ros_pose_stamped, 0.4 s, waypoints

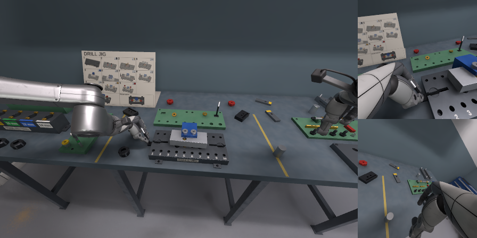R 461 -381 191, 0 -1 -100, 71 -71 0, 20, tips 16 25 122, 17 76 123, 7 47 80, -11 43 71. L 503 173 44, 1 -45 -89, -100 -9 3, 0, tips 17 -39 134, 17 -59 136, 7 -48 69, -11 -46 61. Base. Head 5 40. Camera 139 7 465, 76 7 -65, 9 -100 0
right_pose: {position: {x: 0.4609, y: -0.3814, z: 0.1907}, orientation: {x: 0.924, y: 0.382, z: -0.004, w: 0.003}}
right_gripper: {position: 0.0201}
right_thumb: {thumb_x: 0.0156, thumb_y: 0.0254, thumb_z: 0.1219}
right_index: {index_x: 0.0174, index_y: 0.0764, index_z: 0.1233}
right_middle: {middle_x: 0.0071, middle_y: 0.0468, middle_z: 0.0804}
right_ring: {ring_x: -0.0110, ring_y: 0.0433, ring_z: 0.0709}
left_pose: {position: {x: 0.5026, y: 0.1725, z: 0.0438}, orientation: {x: 0.721, y: -0.654, z: 0.160, w: 0.165}}
left_gripper: {position: 0.0000}
left_thumb: {thumb_x: 0.0167, thumb_y: -0.0394, thumb_z: 0.1343}
left_index: {index_x: 0.0174, index_y: -0.0590, index_z: 0.1358}
left_middle: {middle_x: 0.0069, middle_y: -0.0484, middle_z: 0.0689}
left_ring: {ring_x: -0.0109, ring_y: -0.0462, ring_z: 0.0608}
base: {forward: 0.0000, left: 0.0000, turn_left: 0.000}
head: {pan: 0.086, tilt: 0.699}

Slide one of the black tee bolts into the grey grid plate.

right_pose: {position: {x: 0.4604, y: -0.3820, z: 0.1904}, orientation: {x: 0.926, y: 0.377, z: -0.001, w: 0.004}}
right_gripper: {position: 0.0212}
right_thumb: {thumb_x: 0.0155, thumb_y: 0.0249, thumb_z: 0.1219}
right_index: {index_x: 0.0175, index_y: 0.0764, index_z: 0.1234}
right_middle: {middle_x: 0.0071, middle_y: 0.0468, middle_z: 0.0805}
right_ring: {ring_x: -0.0110, ring_y: 0.0433, ring_z: 0.0710}
left_pose: {position: {x: 0.5013, y: 0.1644, z: 0.0458}, orientation: {x: 0.740, y: -0.652, z: 0.124, w: 0.108}}
left_gripper: {position: 0.0002}
left_thumb: {thumb_x: 0.0171, thumb_y: -0.0465, thumb_z: 0.1315}
left_index: {index_x: 0.0184, index_y: -0.0522, index_z: 0.1322}
left_middle: {middle_x: 0.0068, middle_y: -0.0484, middle_z: 0.0688}
left_ring: {ring_x: -0.0109, ring_y: -0.0462, ring_z: 0.0607}
